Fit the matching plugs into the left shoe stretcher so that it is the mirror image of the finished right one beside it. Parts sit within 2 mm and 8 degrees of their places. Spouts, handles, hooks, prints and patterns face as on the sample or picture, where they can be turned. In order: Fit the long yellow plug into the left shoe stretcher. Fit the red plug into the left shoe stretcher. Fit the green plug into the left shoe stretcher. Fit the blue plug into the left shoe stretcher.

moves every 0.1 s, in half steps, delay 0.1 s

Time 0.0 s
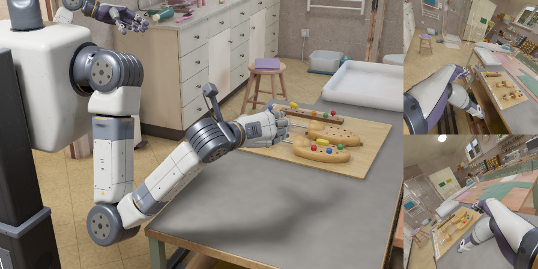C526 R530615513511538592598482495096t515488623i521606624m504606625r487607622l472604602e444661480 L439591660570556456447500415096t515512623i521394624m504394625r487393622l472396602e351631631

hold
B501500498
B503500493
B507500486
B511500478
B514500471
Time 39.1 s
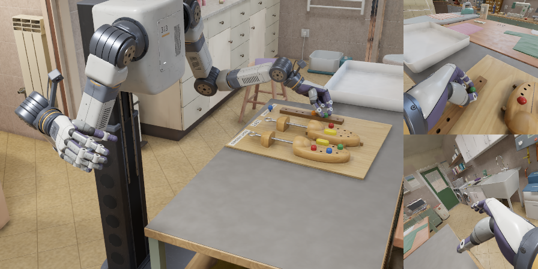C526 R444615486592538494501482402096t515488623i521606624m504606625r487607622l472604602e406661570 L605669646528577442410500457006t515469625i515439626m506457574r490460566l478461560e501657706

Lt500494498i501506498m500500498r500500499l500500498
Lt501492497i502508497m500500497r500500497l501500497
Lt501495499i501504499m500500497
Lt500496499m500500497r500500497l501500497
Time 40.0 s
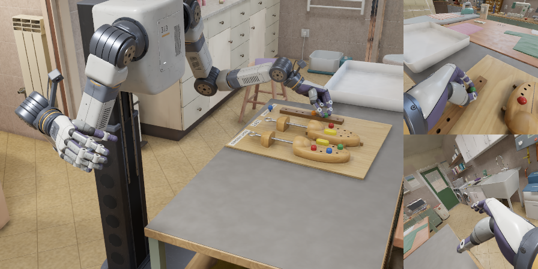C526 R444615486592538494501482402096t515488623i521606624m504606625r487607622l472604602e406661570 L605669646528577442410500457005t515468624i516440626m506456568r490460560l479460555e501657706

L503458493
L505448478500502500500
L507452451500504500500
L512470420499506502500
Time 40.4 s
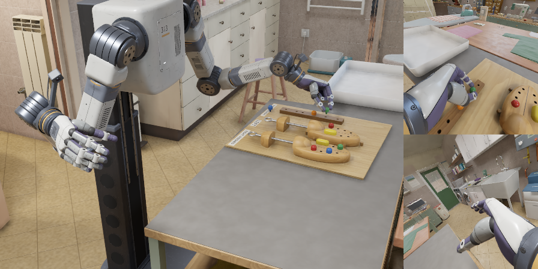C526 R444615486592538494501482402096t515488623i521606624m504606625r487607622l472604602e406661570 L606661645528576442410500457005t515468624i516440626m506456567r490459560l479460554e505656705

L515486396499508502500
L517492388499510502500
L516494390500510500500e548500427
L518492390500508500500e546494426
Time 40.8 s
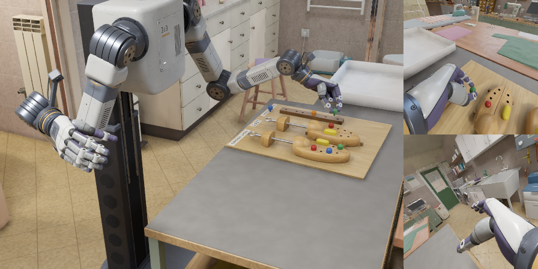C526 R444615486592538494501482402096t515488623i521606624m504606625r487607622l472604602e406661570 L608657625524577440408499462005t515468624i516440626m506456567r490459560l479460554e515657692

L515494396499508502500t501496499
L514496404499508502500
L510508428
L505520457500502500500
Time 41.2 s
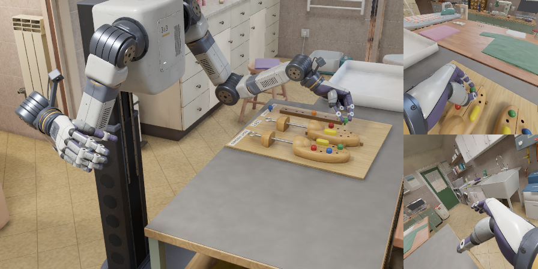C526 R444615486592538494501482402096t515488623i521606624m504606625r487607622l472604602e406661570 L611656604519577439405498467005t515468624i516440626m506456567r490459560l479460554e523656677

L501524481t501495499i500505498l500500499
L500518496
L500510500i500504499
L502506501
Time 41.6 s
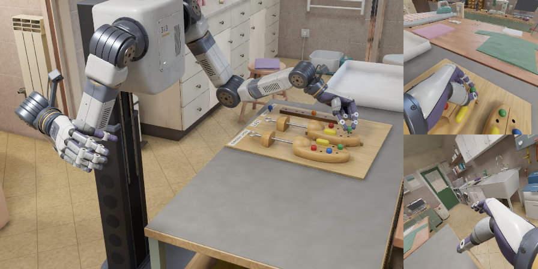C526 R444615486592538494501482402096t515488623i521606624m504606625r487607622l472604602e406661570 L612660598519577439405498468005t516468624i516440625m506456567r490459560l479460554e523656672

hold
L500500500
hold
hold
hold
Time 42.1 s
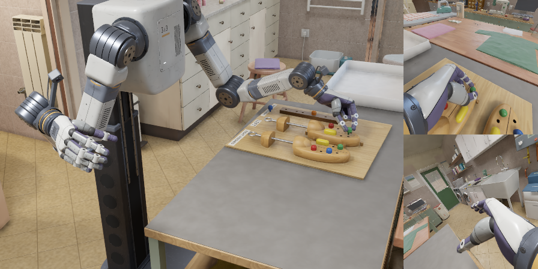C526 R444615486592538494501482402096t515488623i521606624m504606625r487607622l472604602e406661570 L612660598519577439405498468004t516467624i515440626m506456567r490459559l479460554e523656672

L500510500500502500500
L500518500
L499522502
L499516502
L497512501t499496499i501506498
